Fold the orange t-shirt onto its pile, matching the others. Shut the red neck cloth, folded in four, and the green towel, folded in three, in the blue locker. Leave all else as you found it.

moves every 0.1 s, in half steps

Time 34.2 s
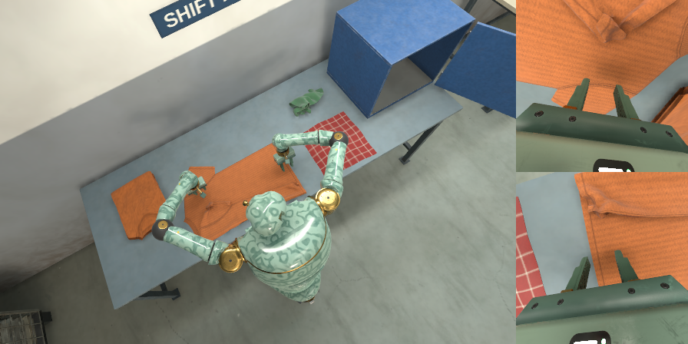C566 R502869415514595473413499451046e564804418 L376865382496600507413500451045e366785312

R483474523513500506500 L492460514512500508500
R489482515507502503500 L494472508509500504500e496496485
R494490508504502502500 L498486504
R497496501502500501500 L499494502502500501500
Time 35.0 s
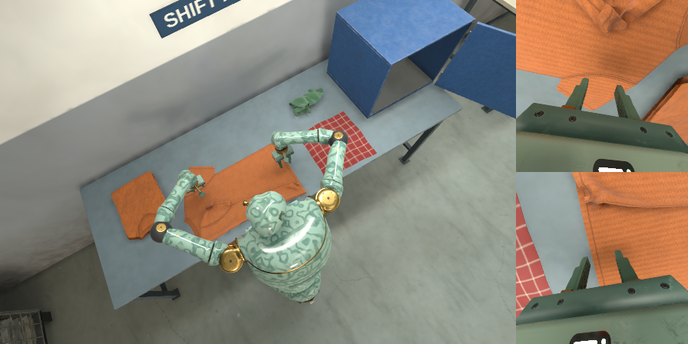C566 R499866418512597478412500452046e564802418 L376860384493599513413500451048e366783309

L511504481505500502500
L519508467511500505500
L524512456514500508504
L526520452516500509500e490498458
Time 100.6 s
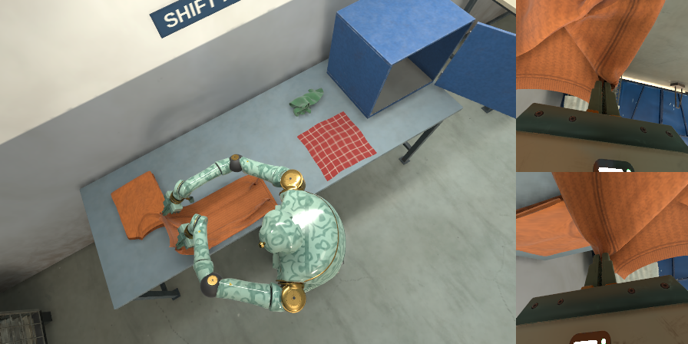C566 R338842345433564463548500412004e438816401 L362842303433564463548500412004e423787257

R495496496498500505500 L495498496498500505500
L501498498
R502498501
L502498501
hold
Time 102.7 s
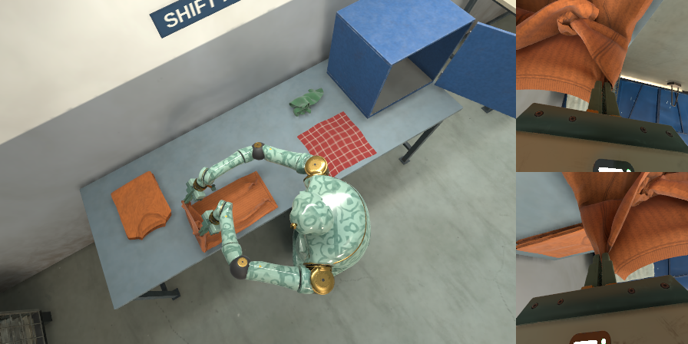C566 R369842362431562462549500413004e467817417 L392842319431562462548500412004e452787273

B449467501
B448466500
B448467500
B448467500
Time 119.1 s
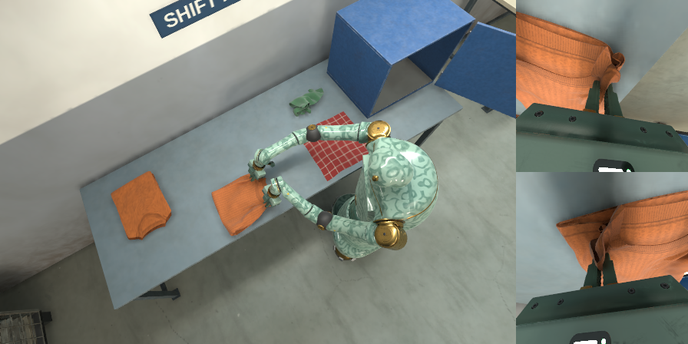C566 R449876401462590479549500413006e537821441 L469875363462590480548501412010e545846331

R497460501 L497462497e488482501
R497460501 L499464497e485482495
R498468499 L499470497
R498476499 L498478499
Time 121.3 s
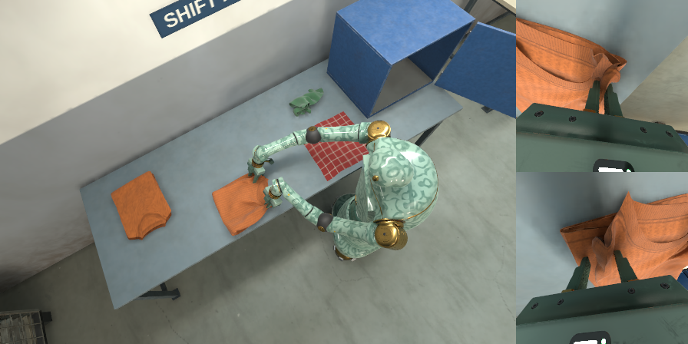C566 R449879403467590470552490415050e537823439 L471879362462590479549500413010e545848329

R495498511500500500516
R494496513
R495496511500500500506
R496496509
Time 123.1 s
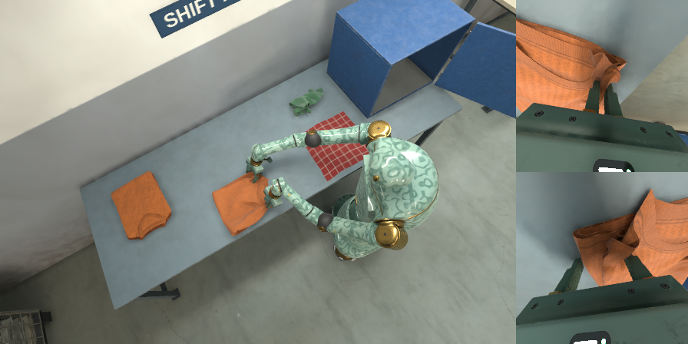C566 R447882407467589469552490415072e536822433 L471879362462590479549500413010e545848329

R500512500
R500510500
hold
hold
R500508500
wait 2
R501510498500500500492
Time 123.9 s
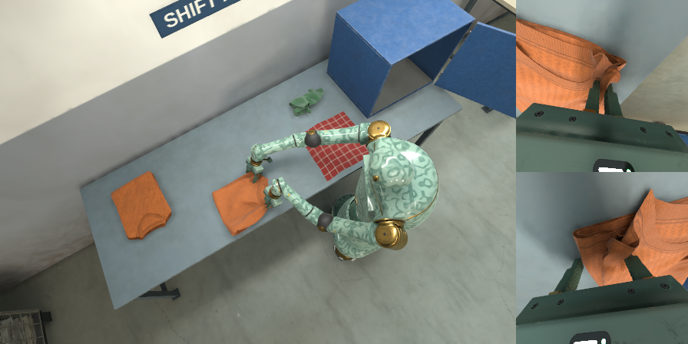C566 R447882407468589469552490415072e536822433 L471879362462590479549500413010e545848329

R502508496
R504508495503500499491
R504510495
R504510495502500501492
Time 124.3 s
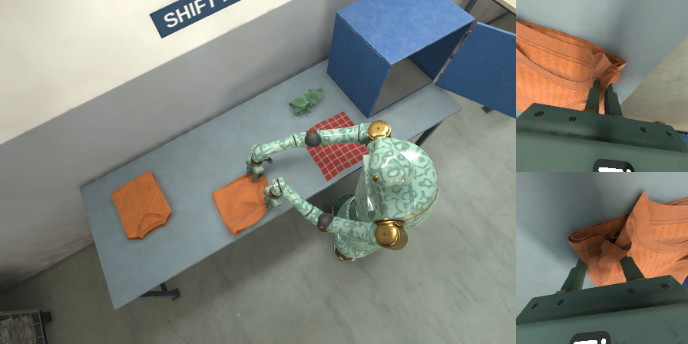C566 R448882406468589469552489415050e536823434 L471879362462590479549500413010e545848329

R505510494
R504510495503500499493
R505510494
R504512495503500499492
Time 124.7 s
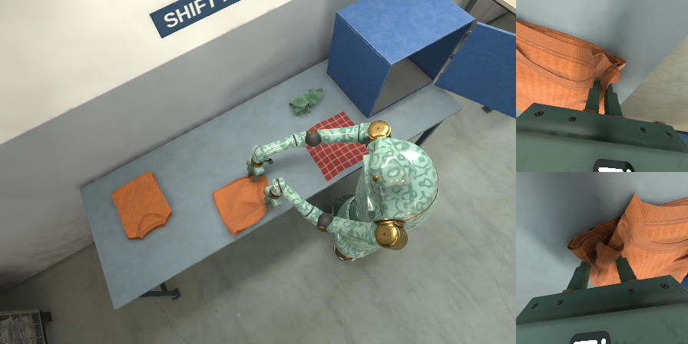C566 R448882405468589469552489415043e537824435 L471879362462590479549500413010e545848329

R504512495
R504512495502500501492
R505512494
R506512496503500499492
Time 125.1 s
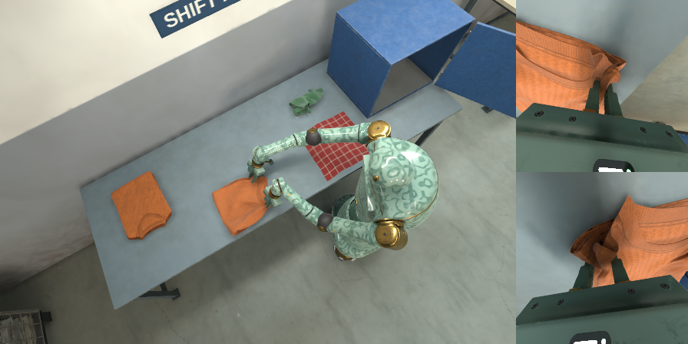C566 R449882403467589469552490415029e537824437 L471879362462590479549500413010e545848329

R505510494
R504512495503500499490
R505512494
R506512496501500498492
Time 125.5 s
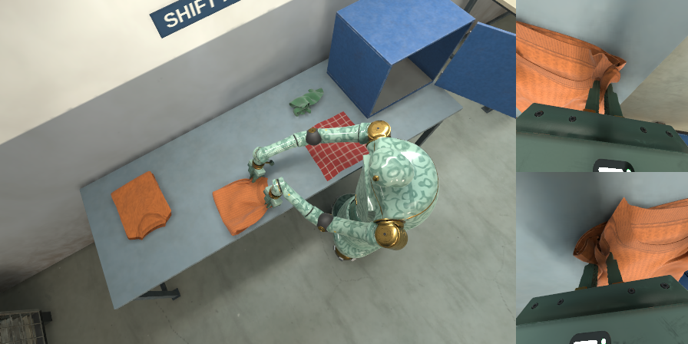C566 R450881402467589469552490415012e537825437 L471879362462590479549500413010e545848329

R507510494
R505510494501498498494
R505512494501498498494
R505510494501500498495
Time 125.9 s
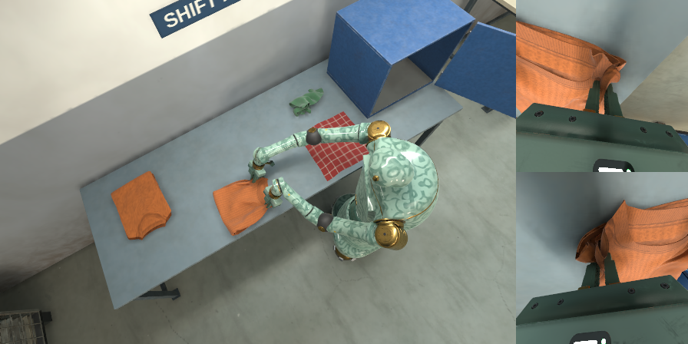C566 R450881401468589469552490415010e537825438 L471879362462590479549500413010e545848329

R504510495501500498495
R503512499503500499495
hold
R503510499
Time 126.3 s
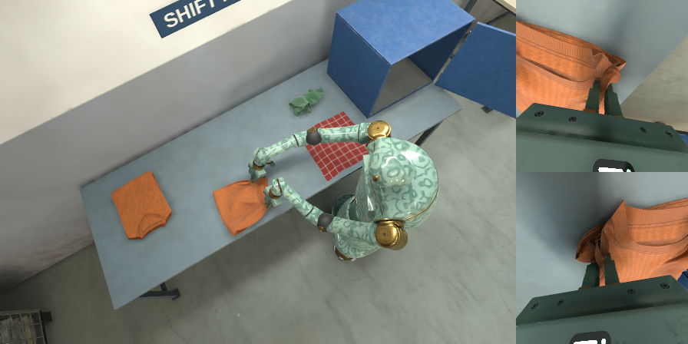C566 R450881400467589470552490415010e538825438 L471879362462590479549500413010e545848329

hold
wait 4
R503504499 L498494499
R503494499 L496486498
R501480498502500501500 L496476500e492490499
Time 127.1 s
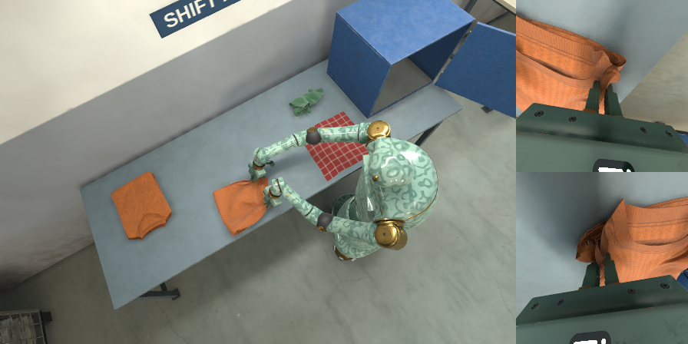C566 R451880400468590470552490415009e537825438 L470877362463590479549500413010e545848329

R501468498 L496468500
R499460497504500502500 L496464498500502500500
R499460497504502502500 L498464499
R499460497 L497464501
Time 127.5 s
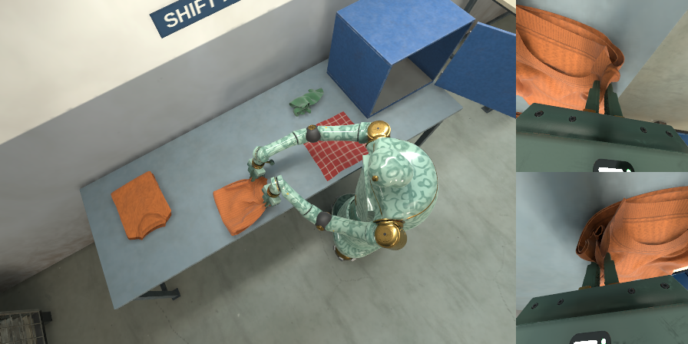C566 R450872400466590472551493414009e537822440 L469870362462590479548500412010e543845330

R500460500502500501500 L496466500
R500468500502500501500 L497472501
R501476498 L498480499
R501488498 L501490498
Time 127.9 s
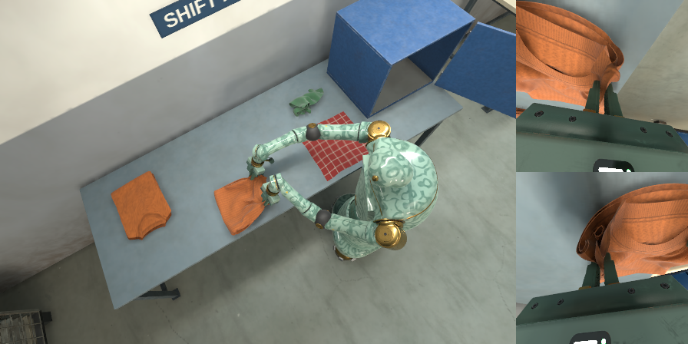C566 R450866400466590473551494414009e536819441 L468865362462590479548500412010e542842332

hold
L502498501
hold
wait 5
Le495496491
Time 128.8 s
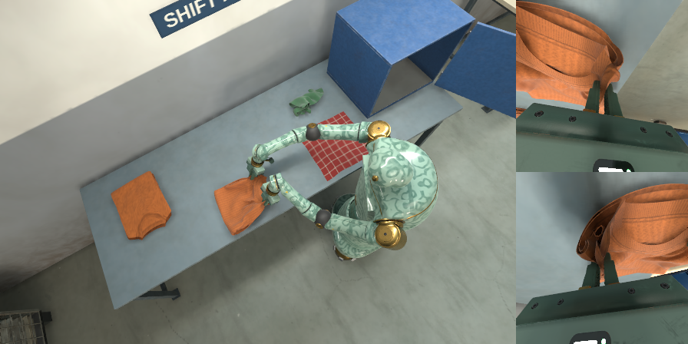C566 R450866400466590473551494414009e536819441 L468864362462590479548500412010e542842332

Le483490475
R502498501502500501500 L500498500e475484462
Le471478456
Le471472456
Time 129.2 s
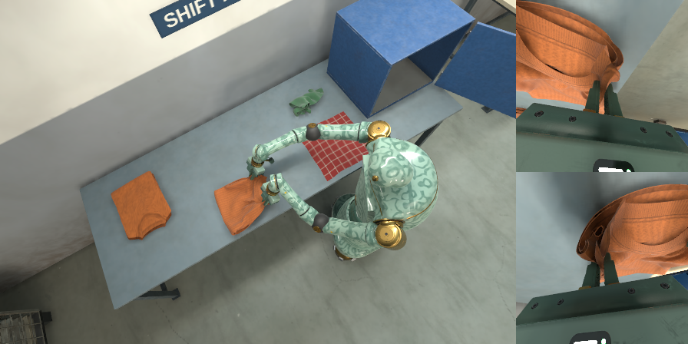C566 R450866400466590474551494414009e536819441 L468865362462590479548500412010e538839325

L503496499e471466458
Le472460461
L502496501e473454463
Le474448466
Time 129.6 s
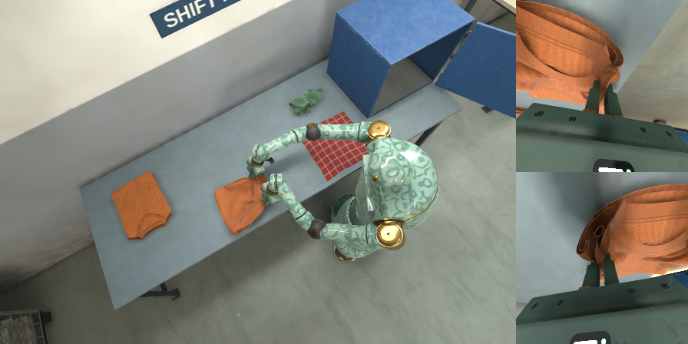C566 R450866400466590474551494414009e536818441 L468865362462590479548499412010e532831317

Le476444470
Le480442476
Le484440482
R501498498 L500494500e488442488
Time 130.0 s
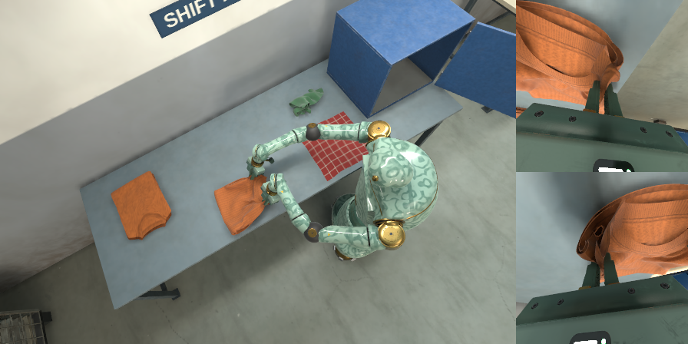C566 R450866400466590474551494414009e536819441 L468865362462590479548499412010e528819312

R499490497 L500486500e493458492
R496478498499502502500 L497478497500500500500
R493464497501504503500 L495466496499500502500
R492452494 L494454495499502502500
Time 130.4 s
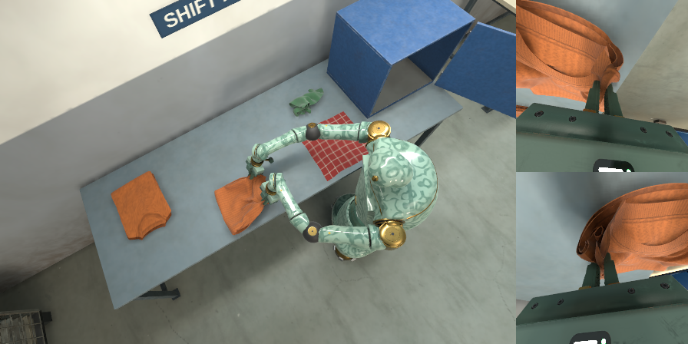C566 R449862399464590474550495414009e536817440 L468861362462590479548499412010e526812311

R492444494501502503500 L492446494499502502500
R494440495500504504500 L492444494499502502500
R495442496503504503500 L494442495498502504500
R495442496503504503500 L494444495
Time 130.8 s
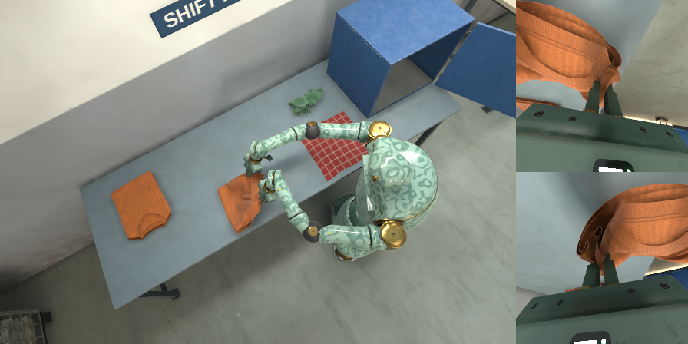C566 R447850398462589476548497412009e535811439 L466849360460589479546500411010e526806310

R498442495503504503500 L494444495499502502500
R499444497500504504500 L495446496499502502500
R498444499500504504500 L497444497498502504500
R500446500501504503500e499466497 L499446497498502504500
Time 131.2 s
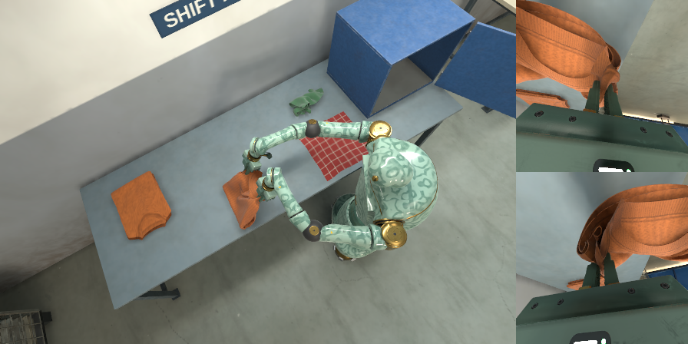C566 R446839398459588478546499411009e534805438 L464838360458588479545500411010e526800310

R502446496503504503500e501464498 L499448497499502502500
R503448497503504503500 L499450497499504502500
R505450498500508504500 L501450498498508504500
R505450498498512504500 L503450497499512506500
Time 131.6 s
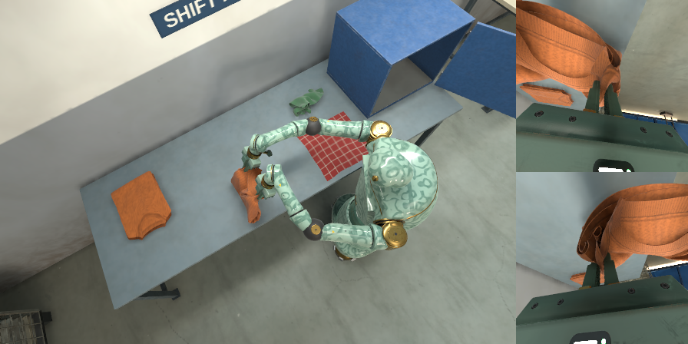C566 R447828397456588480542501409009e534798438 L464827359456588479542500409010e526795310

R510450498498516504500 L504450495500516504500
R515452496500516504500 L505452494498516504500
R521452496500516504500 L507452494498516504500
R526454496498514504500 L509452495498516504500
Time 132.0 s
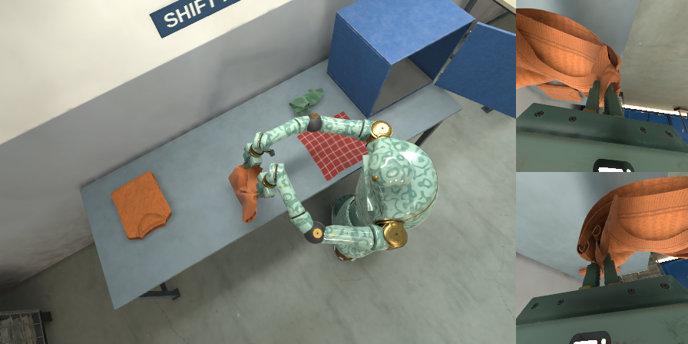C566 R449818396451586485531501405009e535794440 L465817358451586484532501405010e527790306

R530454496498514504500 L510454492498514504500
R534454493499516502500 L511454490500514504500
R536456492501516503500 L514454489500516504500
R540456494500516504500 L515456487498516504500
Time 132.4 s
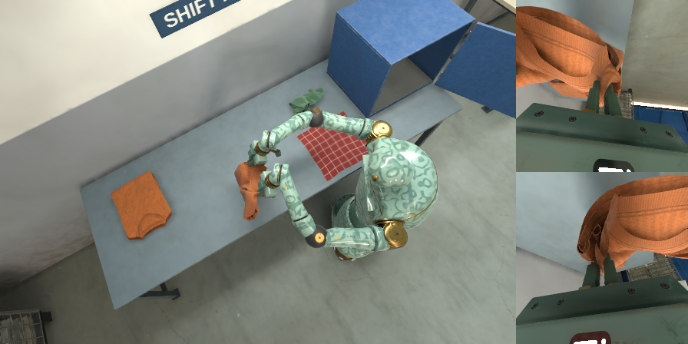C566 R455809396448585489522501402009e537789444 L466809356448585489523501403010e527787301

R545458494498516504500 L517456488498516504500
R546458495499516502500 L518456489498516504500
R550458492499514502500 L519458487500516504500
R552460491499514502500 L519460487500514504500
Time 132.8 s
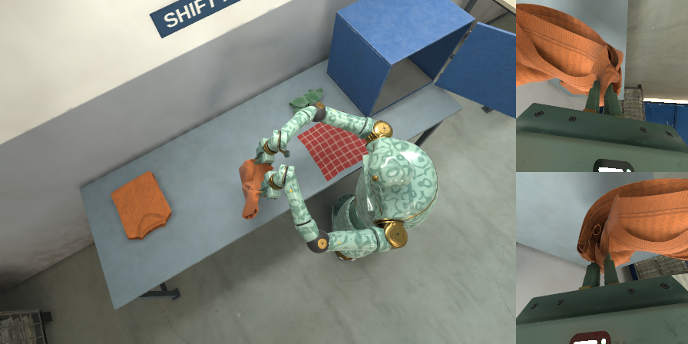C566 R465799394444583496509501400008e539782447 L470799354444583495509501400010e529783296

R551464494499514502500 L519462487498514504500
R546468495499514502500 L518466489498514504500
R537476495499510502500 L515474491498510504500
R526484496500508500500 L511484494499506502500
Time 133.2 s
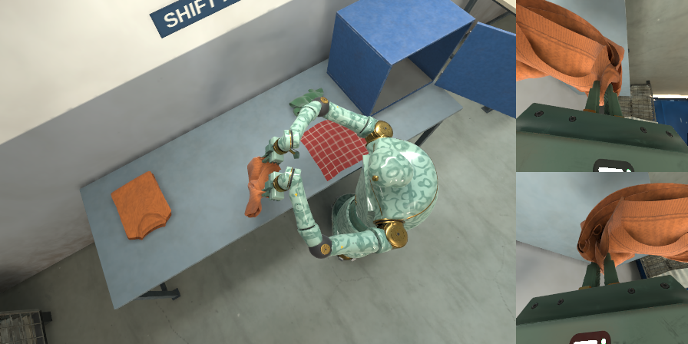C566 R475793393442581500500500400008e542776449 L474792351442581500500500400009e530781291

R513492499500504500500 L505492498
L503496499
hold
hold
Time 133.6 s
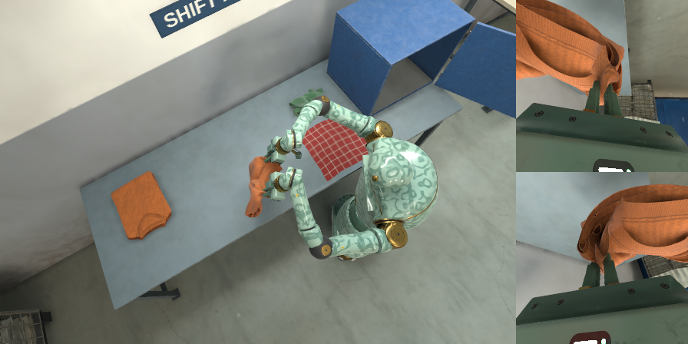C566 R476792393442581501498500400008e543775450 L474791351442581500499500400009e530780291

hold
hold
hold
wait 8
B501502499
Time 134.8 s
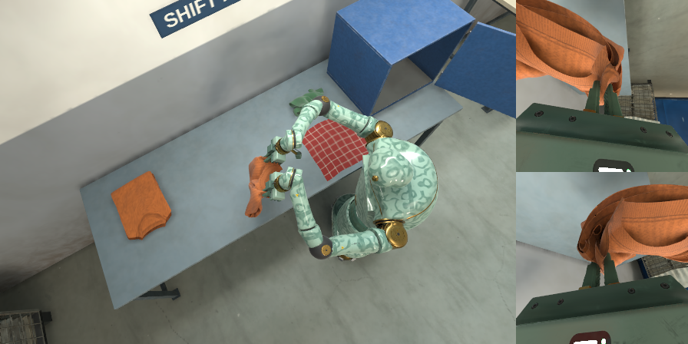C566 R476792393442581501499500400008e543775449 L474791351442581500499500400009e530780291

B502504498
B503505498
B503506497
B504507496
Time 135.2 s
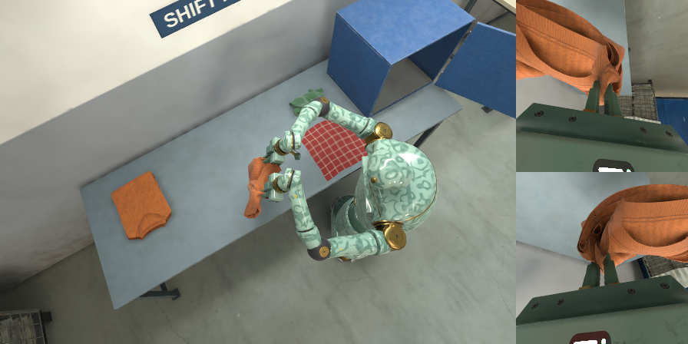C566 R475792392442581502498500400008e542775448 L473791350442581501498500400009e528780289

B505508496
B506510495
B506512494
B507513493
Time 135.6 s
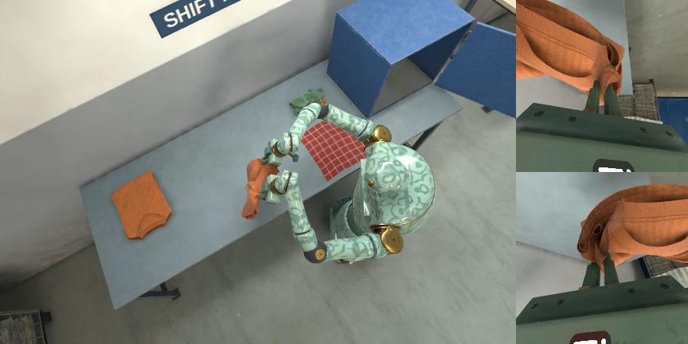C566 R473792390442581502496500400008e541775445 L470791348442581502496500400009e525780287

B508514493
B509515492
B509517491
B510519491
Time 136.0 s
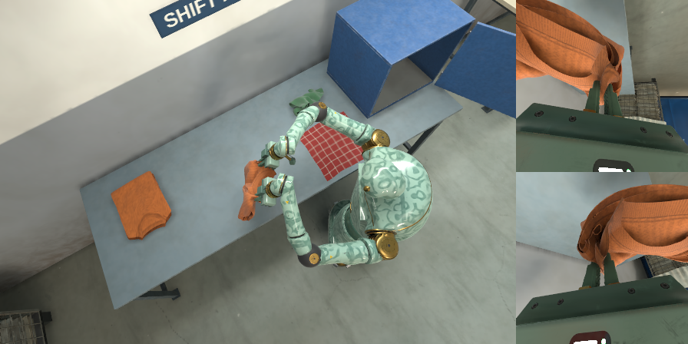C566 R469792388442581504494500400008e539775441 L466791346442581503494500400009e519780283

B511520490
B512521490
B512522489
B513523488
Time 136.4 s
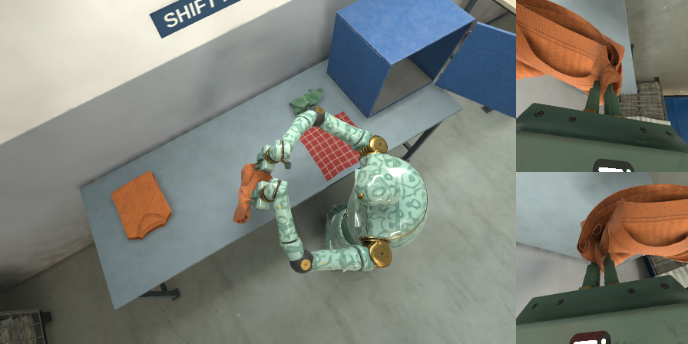C566 R465792384442581505491500400008e536775435 L460791342442581505491500400009e511780278

B514524488
B515525487
B515526486
B515528486
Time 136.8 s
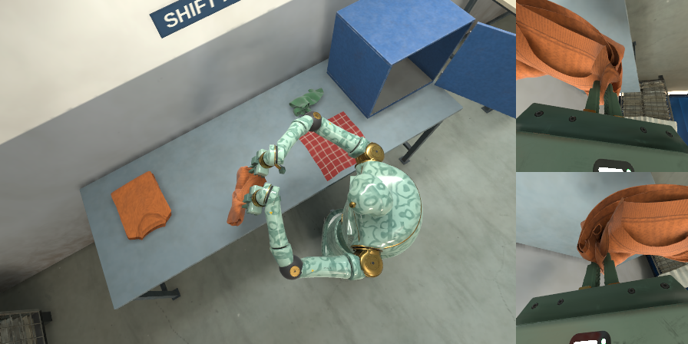C566 R459792380442581508487500401008e532775429 L452791339442581507487500401009e501780273

B516529486
B517530485
B518530484
B518531484
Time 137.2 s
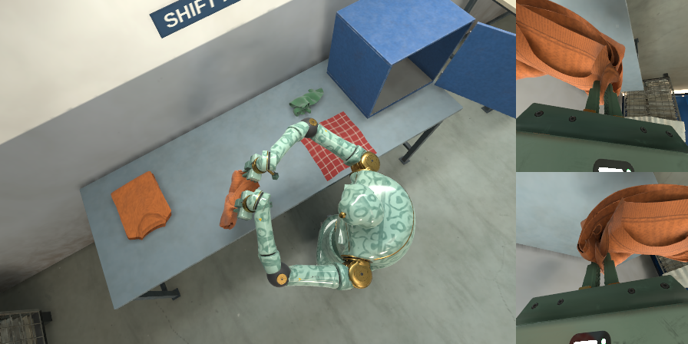C566 R451792375443581511482500402008e527775421 L442791334443581510482500402009e489780266

B518533483
B519534483
B520534483
B520535482
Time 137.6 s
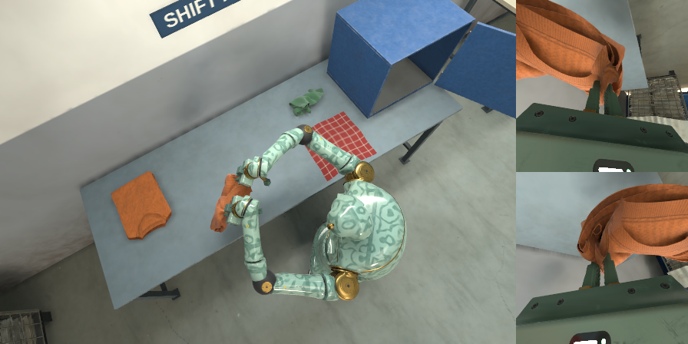C566 R444792371443581513478500403008e521775413 L433791330443581513478500402009e475780260

B520536481
B521536482
B522538481
B522539480
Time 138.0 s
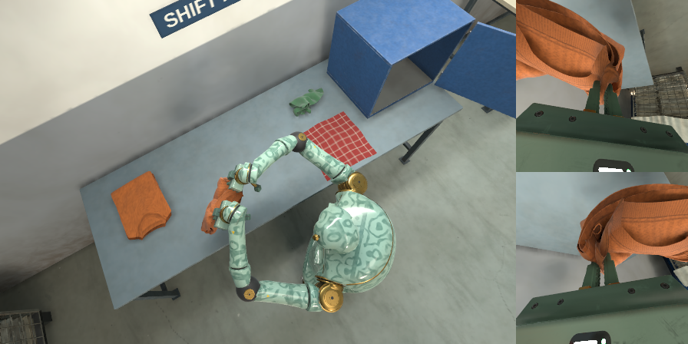C566 R433792366444581517472500404008e514775404 L420791326444581516472500404009e460780254

B522539480
B522539480
B523539480
B523540480
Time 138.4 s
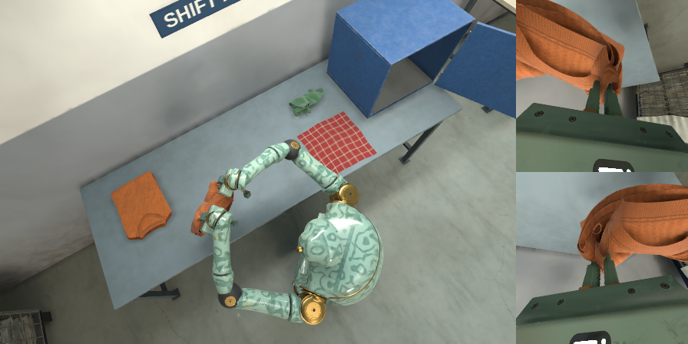C566 R423792362445581520466500406008e506775395 L408791323445581519466500406009e443780248

B523541479
B524541479
B524542479
B524542479
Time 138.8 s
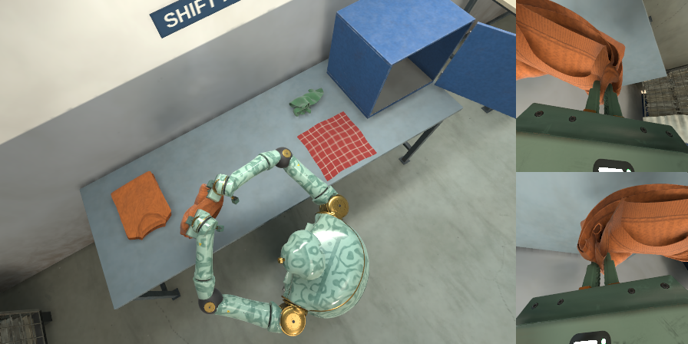C566 R412792358447581523460500408008e496775385 L394791320447581523460500408009e424780244

B524542478
B524542478
B525543478
B525542479
